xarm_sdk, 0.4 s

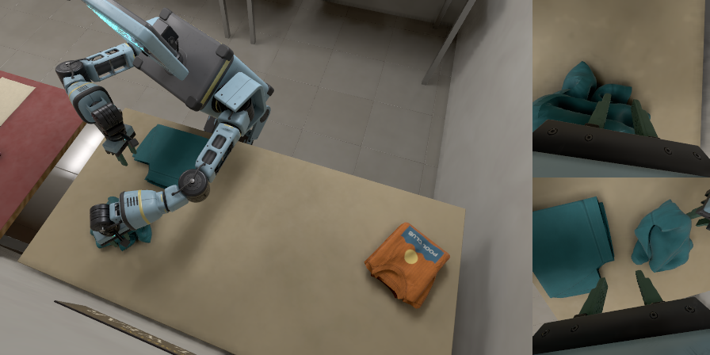R 462 40 216, 13 5 -99, 92 37 14, 50. L 694 194 65, 13 -4 -99, 97 -21 14, 37. Base. Camera 565 853 1239, -32 -32 -89, -66 75 -3
right.set_servo_cartesian([462.4, 40.5, 216.4, 172.0, 0.3, 111.9])
right.set_gripper_position(387)
left.set_servo_cartesian([694.1, 193.7, 64.7, 172.0, 0.4, 77.4])
left.set_gripper_position(283)
base.move(0.0, 0.0, 0.0)

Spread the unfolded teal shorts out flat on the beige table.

right.set_servo_cartesian([462.5, 40.7, 216.1, 172.1, 0.3, 111.9])
left.set_servo_cartesian([697.2, 193.5, 56.9, 173.4, 0.6, 77.4])
